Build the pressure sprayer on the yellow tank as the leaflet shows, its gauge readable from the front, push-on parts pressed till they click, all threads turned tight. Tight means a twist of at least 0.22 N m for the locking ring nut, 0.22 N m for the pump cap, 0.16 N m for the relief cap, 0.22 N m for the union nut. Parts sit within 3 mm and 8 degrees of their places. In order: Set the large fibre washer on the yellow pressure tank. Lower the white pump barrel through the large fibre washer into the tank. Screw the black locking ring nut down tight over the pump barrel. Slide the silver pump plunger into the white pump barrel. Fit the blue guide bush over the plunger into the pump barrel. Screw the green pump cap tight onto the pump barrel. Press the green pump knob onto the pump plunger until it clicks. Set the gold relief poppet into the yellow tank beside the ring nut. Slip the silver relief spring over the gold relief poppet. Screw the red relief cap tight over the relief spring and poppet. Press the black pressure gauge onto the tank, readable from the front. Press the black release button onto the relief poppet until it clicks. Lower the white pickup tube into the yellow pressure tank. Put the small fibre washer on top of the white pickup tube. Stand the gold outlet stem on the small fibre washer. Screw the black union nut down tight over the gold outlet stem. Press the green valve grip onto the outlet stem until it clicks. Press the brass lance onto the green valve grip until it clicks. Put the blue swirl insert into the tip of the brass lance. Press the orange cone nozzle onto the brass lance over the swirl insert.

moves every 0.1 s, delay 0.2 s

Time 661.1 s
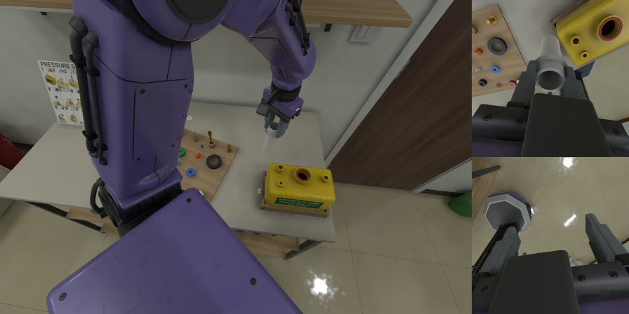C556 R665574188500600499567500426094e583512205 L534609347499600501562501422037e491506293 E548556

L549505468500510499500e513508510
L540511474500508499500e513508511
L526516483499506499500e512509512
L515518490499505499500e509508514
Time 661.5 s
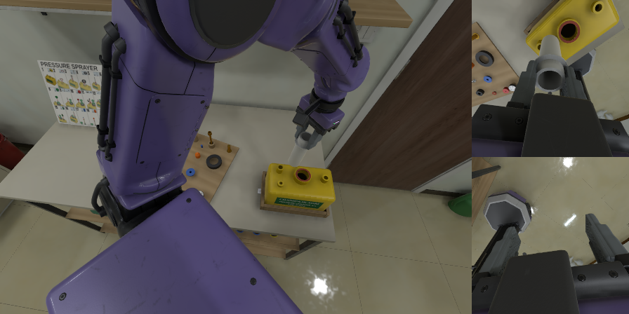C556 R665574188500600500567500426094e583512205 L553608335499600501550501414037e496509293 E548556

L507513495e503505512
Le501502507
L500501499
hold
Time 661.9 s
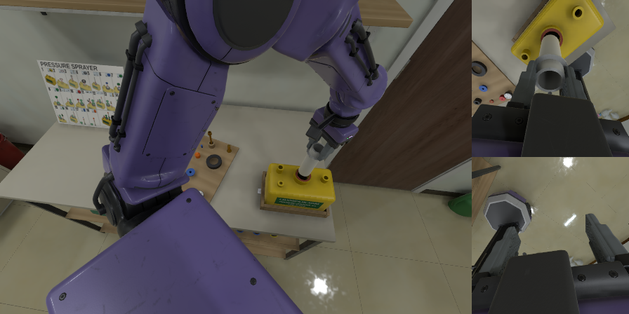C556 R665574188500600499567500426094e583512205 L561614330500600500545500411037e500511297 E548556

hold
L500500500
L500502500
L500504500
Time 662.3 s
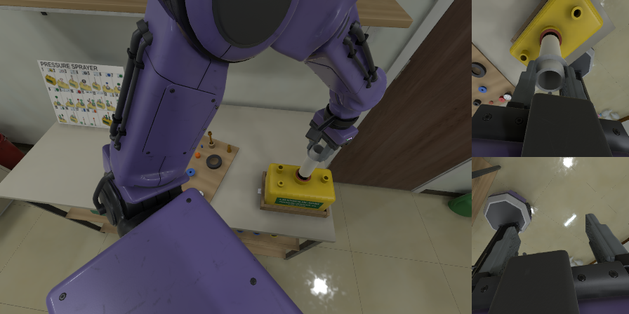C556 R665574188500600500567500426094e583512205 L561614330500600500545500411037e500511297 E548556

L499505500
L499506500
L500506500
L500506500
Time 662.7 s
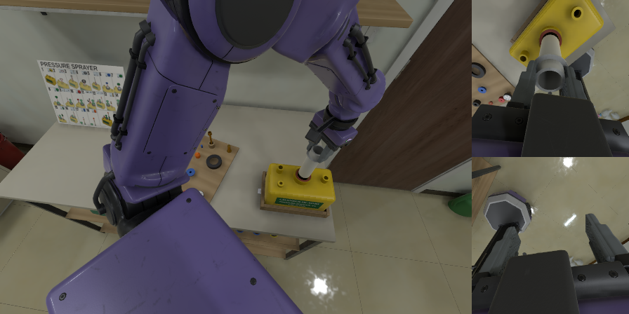C556 R665574188500600500567500426094e583512205 L561616330500600500545500411037e500512298 E548556

L500505500
L499505500
L499505500
L500505500
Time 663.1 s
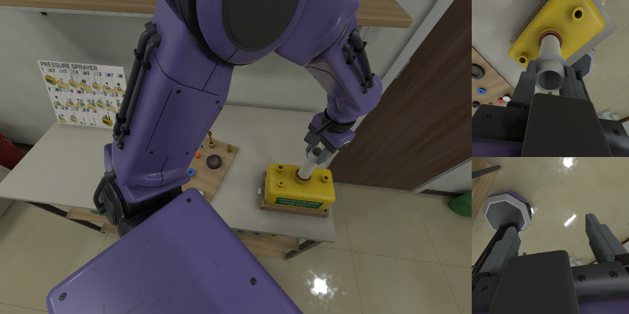C556 R665574188500600500567500426094e583512205 L561618330500600500545500411037e501513298 E548556

L500504500
hold
hold
hold
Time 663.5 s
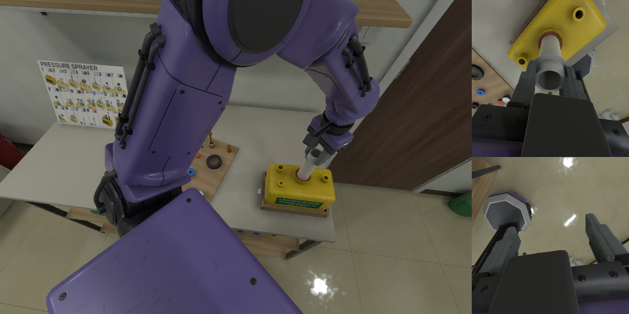C556 R665574188500600500567500426094e583512205 L561620330500600500545500411037e502513299 E548556

hold
hold
hold
L499499500
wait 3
L500511500
L500523500
L500535500
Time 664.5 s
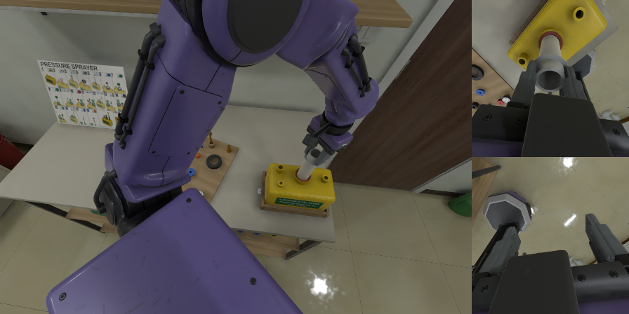C556 R665574188500600500567500426094e583512205 L560620330500600500545500411037e502513299 E548556

L500541501
L500543500
L500543500500500499500
L500537500
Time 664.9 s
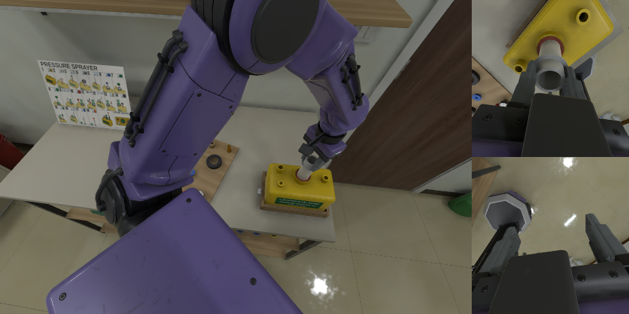C556 R665574188500600500567500426094e583512205 L561630330500600500545500411037e507517301 E548556

L500529500
L500516500
hold
hold
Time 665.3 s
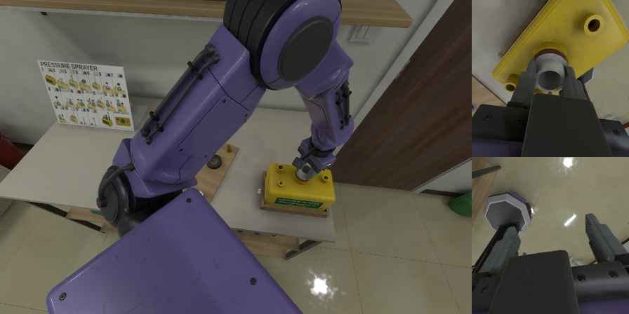C556 R665574188500600500567500426094e583512205 L561644330500600500545500411037e513524305 E548556

hold
hold
hold
L500500501
hold
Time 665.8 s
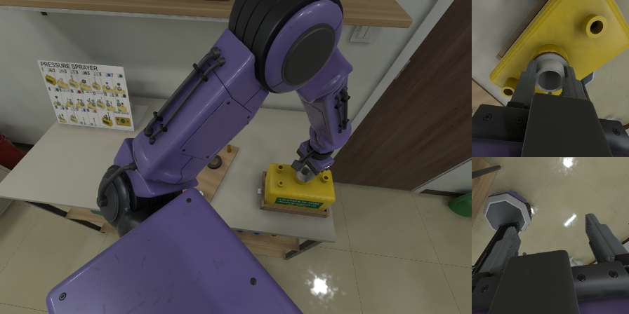C556 R665574188500600500567500426094e583512205 L561646330500600500545500411037e514525305 E548556

hold
hold
L499500500500500500540
L499500500500500500540
L500500500500500500533
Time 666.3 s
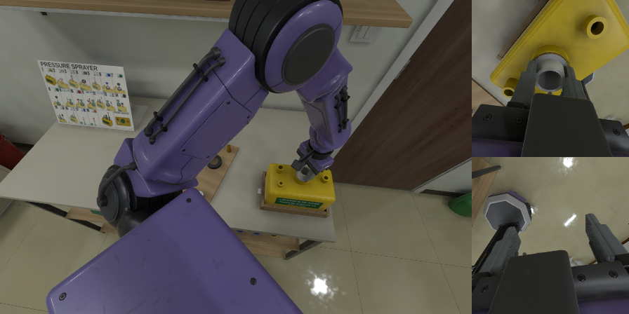C556 R665574188500600500567500426094e583512205 L561646330500600500545500411037e514525305 E548556

hold
hold
hold
L499498500
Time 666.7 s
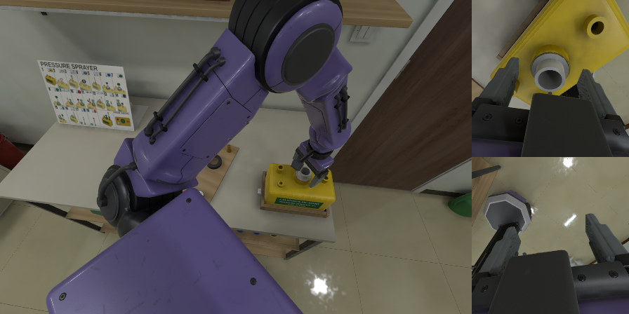C556 R665574188500600500567500426094e583512205 L561646330500600500545500411084e514525305 E548556

L499487500
L498475500
L492468503500498500500
L481470506500495500500
L465479512500491500500
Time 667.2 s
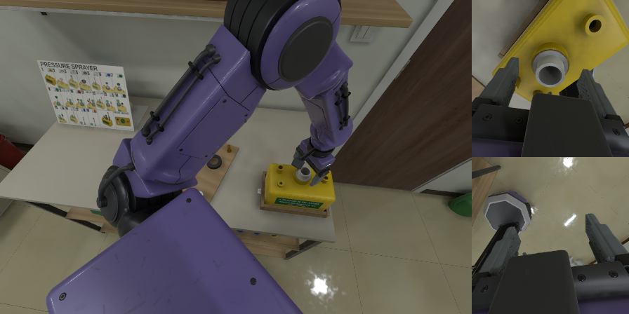C556 R665574188500600499567500426094e583512205 L560642330501600500545500411084e512523304 E548556

L453489517500489500500
L445500520500487500500
L442508522500486501500
L442516522499484501500
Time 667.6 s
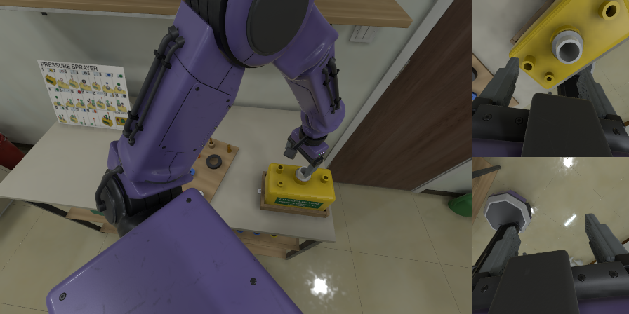C556 R665574188499600500567500426094e583512205 L550633334501600500552500415084e503515304 E548556

L444521522499482501500
L446525522500481501500
L447528523501480501500
L448529523501480500500
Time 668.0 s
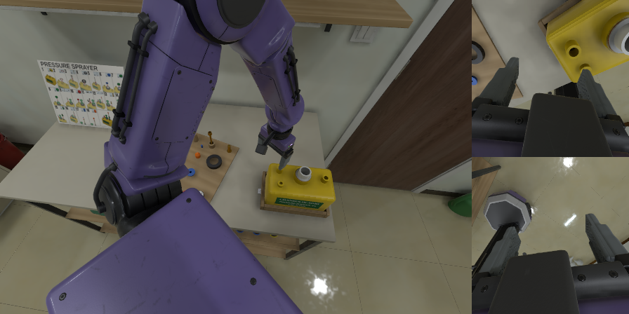C556 R665574188500600500567500426094e583512205 L530638342501600499568499426084e496513309 E548556

L449530523500479500500
L450530524500480500500
L450530525500480501500
L450531526501482501500
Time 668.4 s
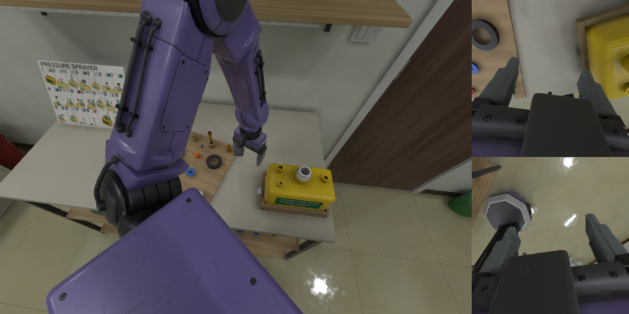C556 R665574188500600500567500426094e583512205 L512648350501600500584499445084e492517320 E548556

L451532526501483501500
L453533524500485500500
L456534523500486500500
L463533519500489500500
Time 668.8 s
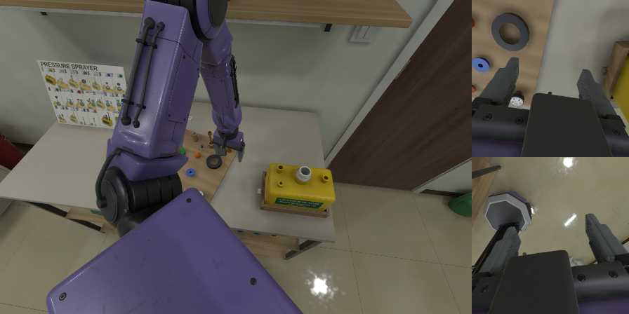C556 R665574188500600500567500426094e583512205 L494659359500600500594500466084e485525333 E548556

L472531515501491501500
L482527510501493501500
L490523505
L496514502500497500500
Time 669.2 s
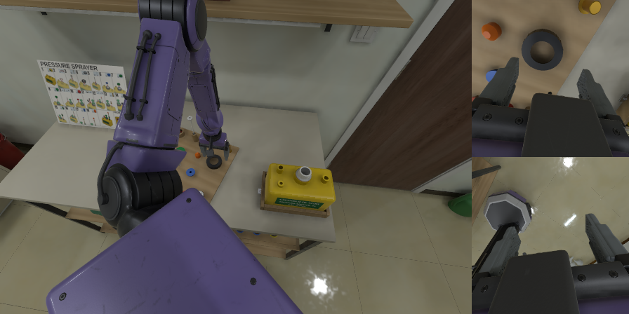C556 R665574188500600500567500426094e583512205 L480671366500600499598500481084e477535343 E548556

hold
hold
hold
hold
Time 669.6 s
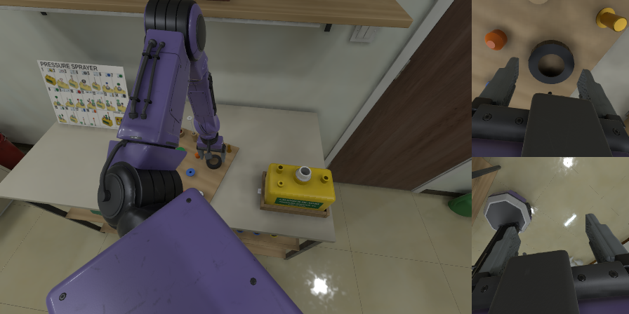C556 R665574188500600500567500426094e583512205 L477677368500600500599500485084e475541346 E548556

hold
hold
hold
L501500500
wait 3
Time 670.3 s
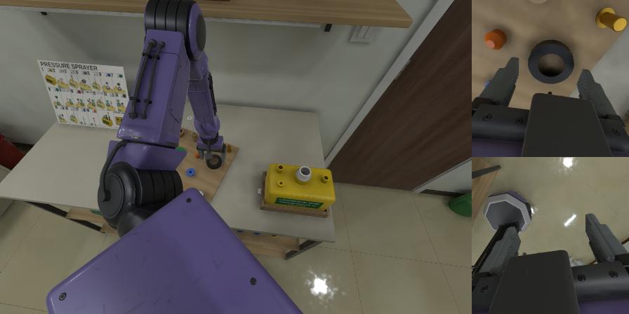C556 R665574188500600499567500426094e583512205 L478677368500600500599500485084e476541346 E548556

L500508499
L500516499
L500520499
L500518500501500500500
L500511500
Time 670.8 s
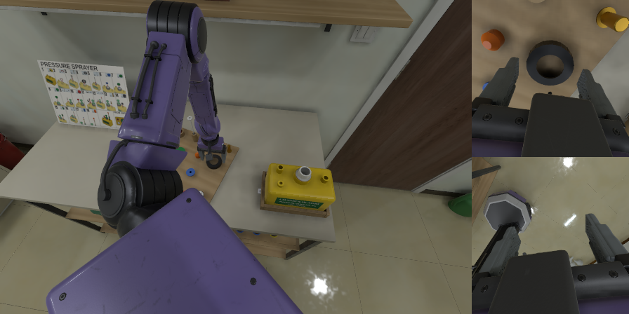C556 R665574188500600500567500426094e583512205 L478680368500600499599500485084e476543348 E548556

hold
hold
L500500499
hold
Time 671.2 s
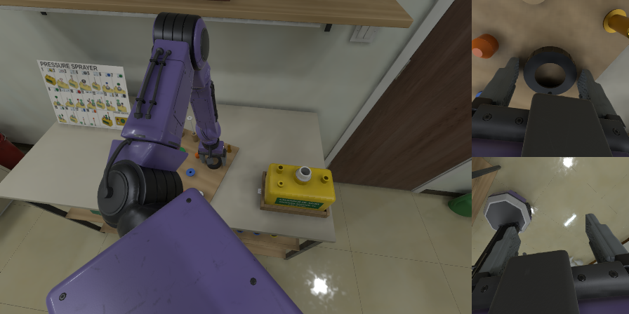C556 R665574188500600499567500426094e583512205 L478684368500600500599500485084e476547349 E548556

L500500500500500500479
hold
hold
hold
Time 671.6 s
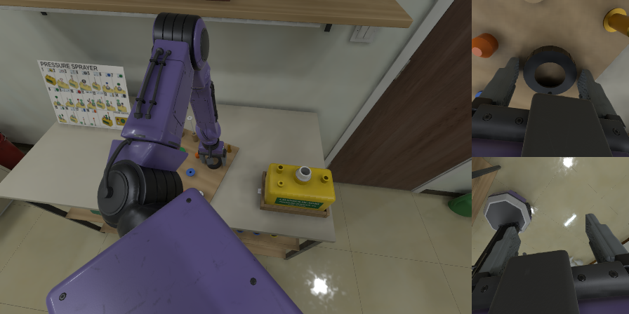C556 R665574188500600500567500426094e583512205 L478684368500600500599500485080e476547349 E548556

L500498500
L502489499500499500500
L505478498500498500500
L514467493500496500500
L524460488500493500500
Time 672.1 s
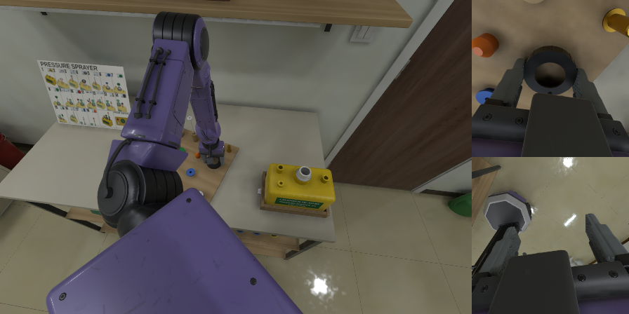C556 R665574188500600499567500426094e583512205 L478683367500600500599500486068e476546349 E548556

L535458483500491500500
L542459481500490500500
L545461479499489500500
L546463479499488500500
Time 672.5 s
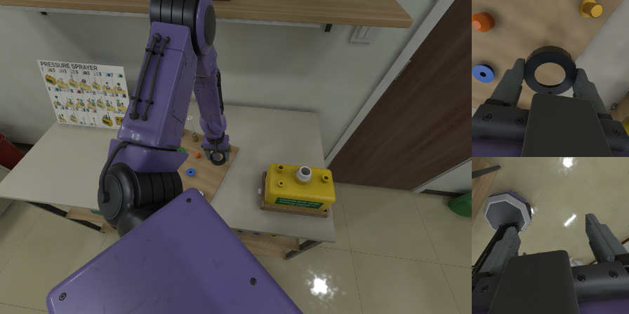C556 R665574188500600499567500426094e583512205 L486670364500600501600500493068e482534341 E548556

L546463480499487500500
L546462480500486500500
L546461480500485500500
L545460480500484500500
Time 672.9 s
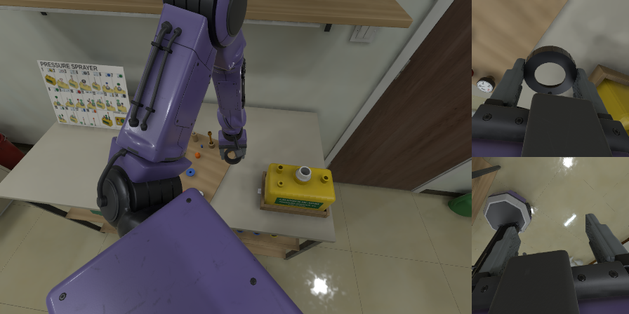C556 R665574188500600499567500426094e583512205 L502657357500600500600500508068e494524326 E548556

L546461480499484500500
L546462480499484500500
L547463480500485499500e507490458
L548465480500486499500e499490469
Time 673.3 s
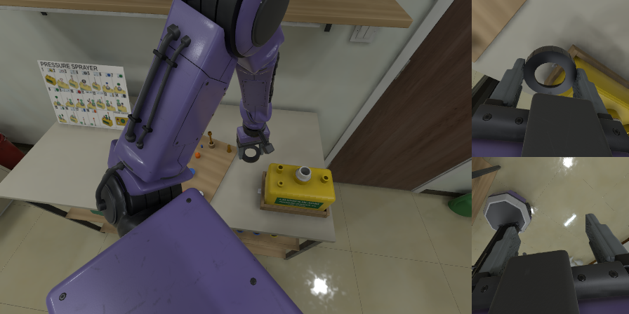C556 R665574188500600499567500426094e583512205 L518643350499600501596501527068e502516307 E548556

L550468479500487499500e494492481
L552472478499487500500e494495490
L553477477500488500500e497498497
L553484476500489500500e501501503
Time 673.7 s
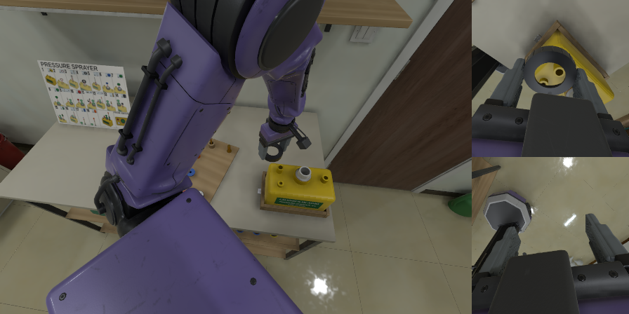C556 R665575188500600499567500426094e583512205 L535630342500600501590500543068e504513294 E548556

L547494478500491499500e505505509
L539503481499493499500e508508513
L526511488500495499500e508509515
L516515493500497499500e508509515
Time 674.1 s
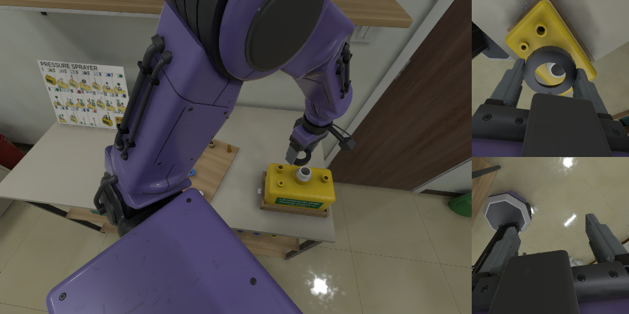C556 R665574188500600500567500426094e583512205 L553624334499600501583501555068e504513294 E548556

L507513497500498499500e505506511
hold
hold
hold
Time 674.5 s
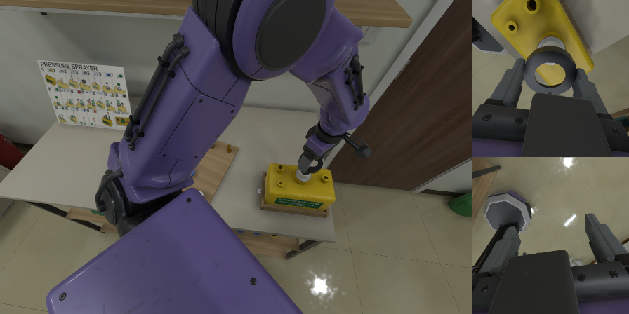C556 R665574188500600500567500426094e583512205 L561628330500600500581500559068e507516299 E548556

hold
hold
L500508501
L500517501
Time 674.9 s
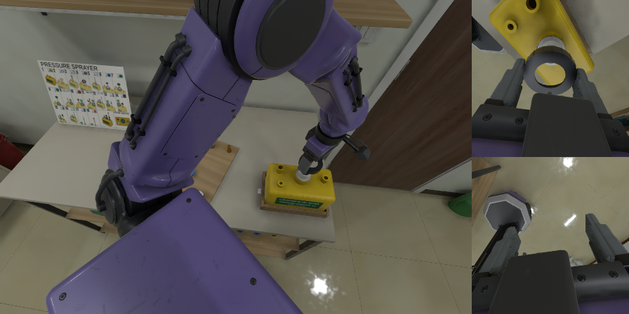C556 R665575188500600500567500426094e583512205 L561629330500600500580500559068e507517299 E548556

L500527501
L500531501
L500529501
L500522500
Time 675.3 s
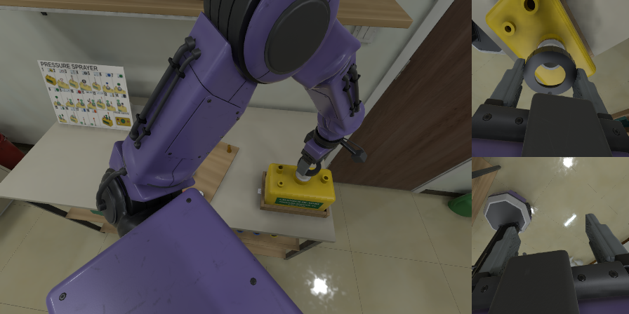C556 R665574188500600500567500426094e583512205 L561633330500600500580500559068e510519301 E548556

L500512500
hold
L499501500
hold
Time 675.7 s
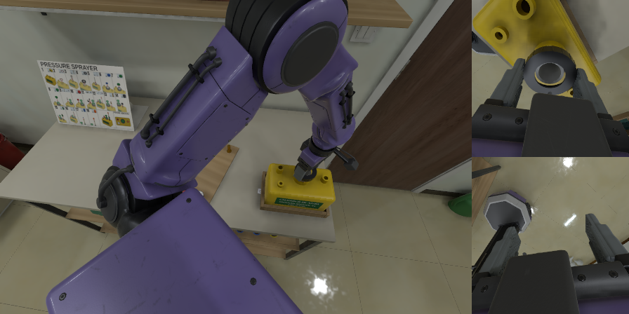C556 R665575188500600499567500426094e583512205 L561642330500600500580500559068e513523302 E548556

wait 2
L500500500
L500501500
L500503499
L500505500
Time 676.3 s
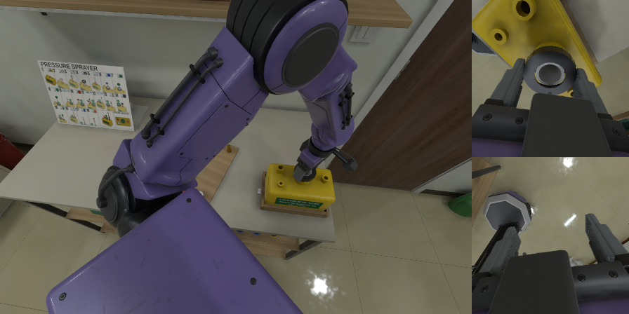C556 R665575188500600500567500426094e583512205 L561642330500600500580500559068e514523303 E548556

L500506500
L500506500
L500506500
L500506500
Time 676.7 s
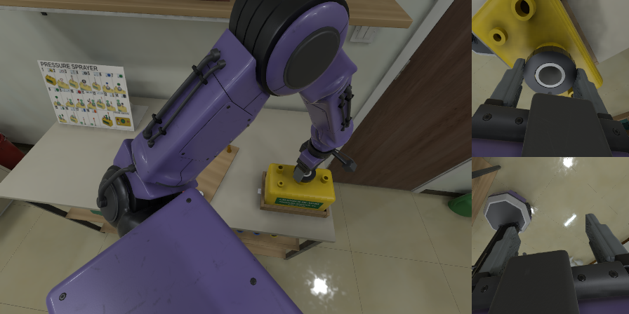C556 R665575188500600500567500426094e583512205 L561644330500600500580500559068e514524303 E548556

L500507500
L500506500
L500504500
hold
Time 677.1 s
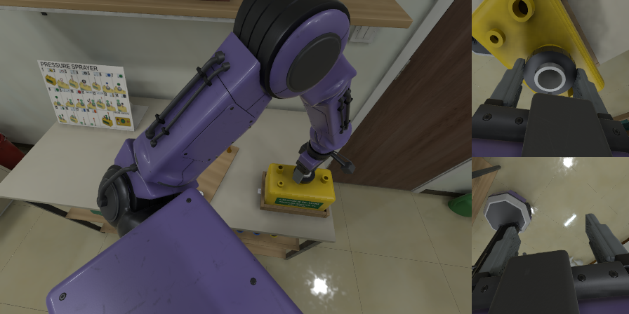C556 R665575188500600500567500426094e583512205 L561646330500600500580500559068e515526304 E548556

hold
L500501500500512500500
L499501500500525500500
L499501500500543500500
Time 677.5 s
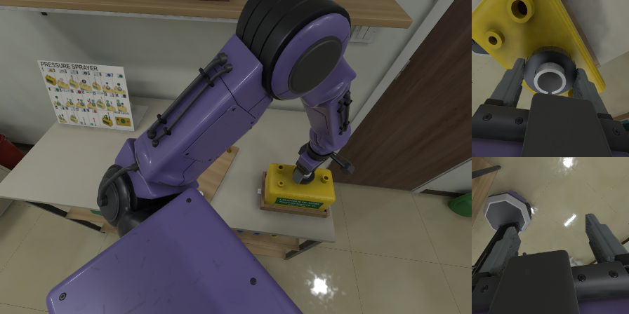C556 R665574188500600500567500426094e583512205 L561647330500600500580500559068e516526304 E548556

L499501500500556500500
L499501500499564500500
L499501500499567500500e484504530
L499501500499567500500
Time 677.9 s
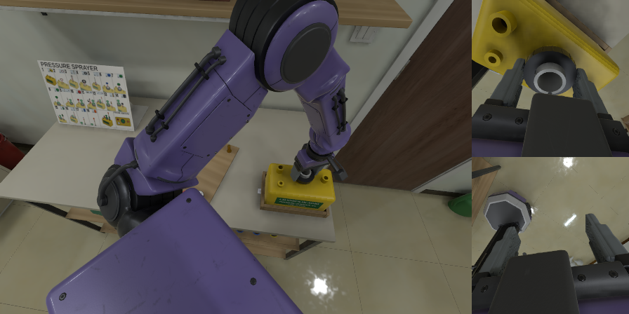C556 R665575188500600500567500426094e583512205 L561647330500600500598500519068e513526308 E548556

L499501500499568500500
L499501500499568501500
L500501500500568501500e484512530
L500501500500567500500
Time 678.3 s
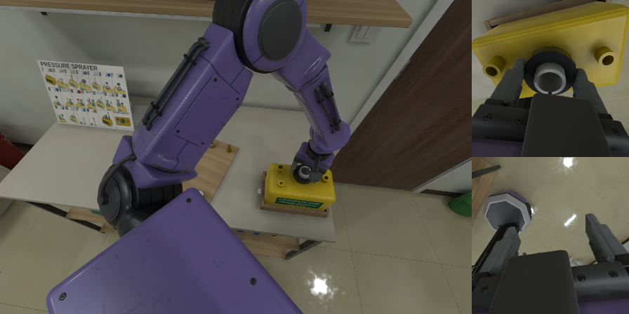C556 R665574188500600500567500426094e583512205 L561647330500600500581500441068e508527318 E548556

L500501500500567500500
L500501500500567500500
L500501500500567500500
L500500500500567500500e484520526
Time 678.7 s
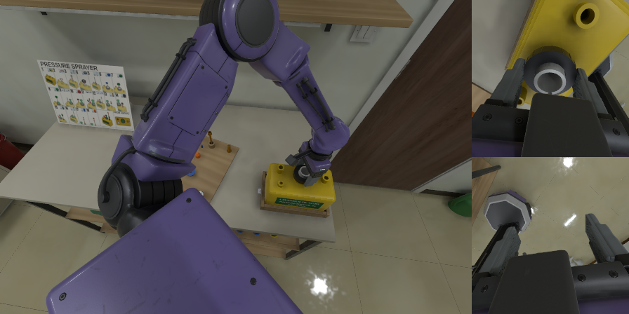C556 R665574188500600500567500426094e583512205 L561647330500600500510500401068e502531328 E548556

L500500500500567500500
L501500500500568500500
L501500500499568500500
L501500500499567500500e487523518
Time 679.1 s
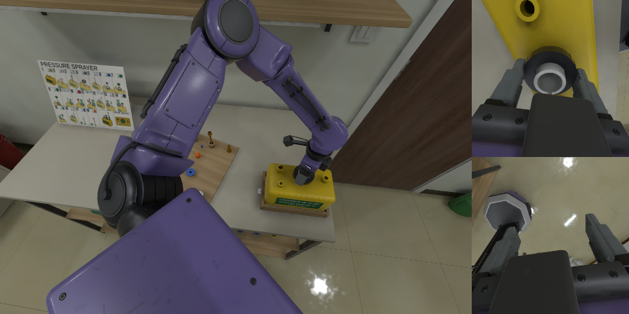C556 R665574188500600500567500426094e583512205 L560647330500600500434500425068e497538337 E548556

L501500500499567500500
L500500500500567500500
L500500499500567500500e491521512
L501500499500567501500
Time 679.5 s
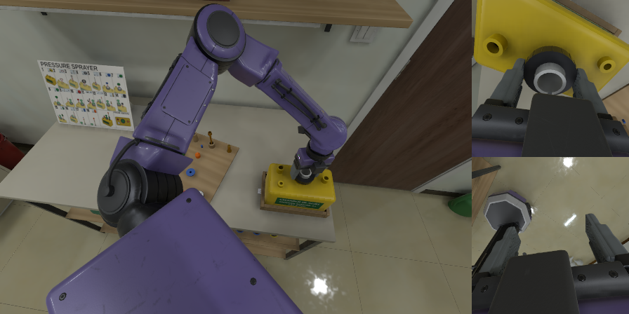C556 R665574188500600500567500426094e583512205 L561647331500600500400500499068e492545343 E548556

L501500499500565501500
L500500499500556501500e493517508
L500500499500543500500
L500500500500526500500
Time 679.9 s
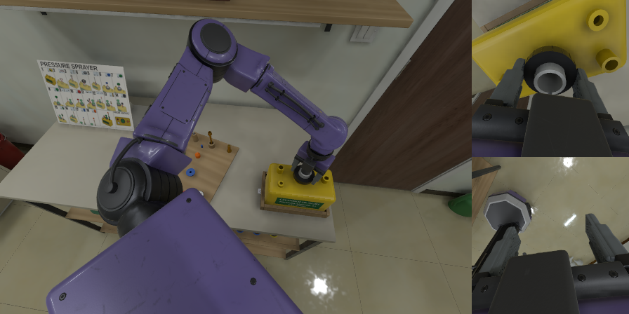C556 R665574188500600499567500426094e583512205 L561647330500600500431500572068e489552347 E548556

hold
hold
hold
hold
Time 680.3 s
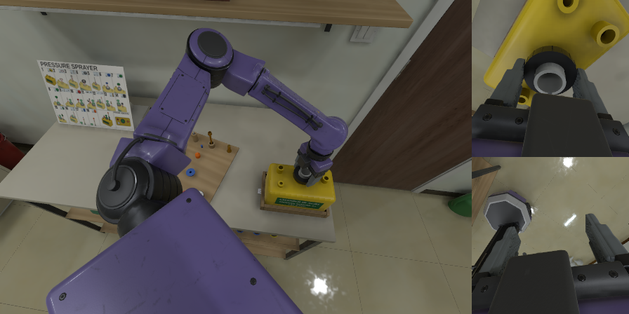C556 R665574188500600500567500426094e583512205 L561647330500600500465500594068e487556349 E548556

L500500500500488500510
L500500500500475500509
L500500500500458500500
L500500500500445500500e507485493
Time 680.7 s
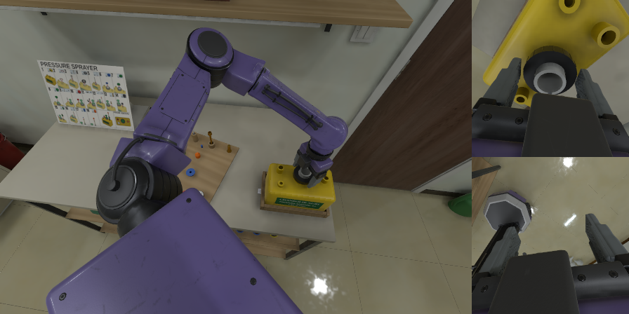C556 R665574188500600499567500426094e583512205 L561647331500600500458500591078e488556349 E548556

L500499500500437500500
L499499500500434501500e509482490
L499500500500434501500
L499500500501434501500e511482487
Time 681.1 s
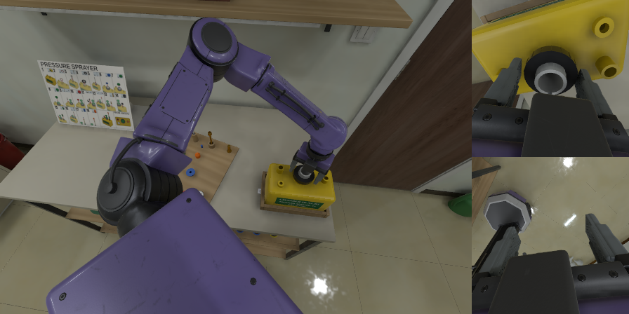C556 R665575188500600500567500426094e583512205 L561647331500600500411500546077e490551347 E548556

L499500500501434500500
L499500500501433500500
L499500500500433500500
L500499500500434500500e513481481
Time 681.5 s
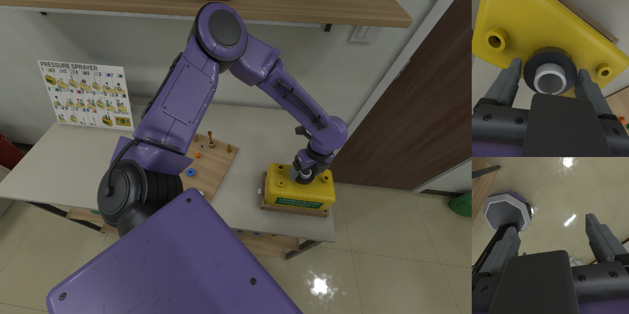C556 R665574188500600499567500426094e583512205 L561647330500600500406500466077e493544342 E548556

L500499500500434500500
L499500500500434500500
L499500500500434500500e515483477
L499500500500434500500
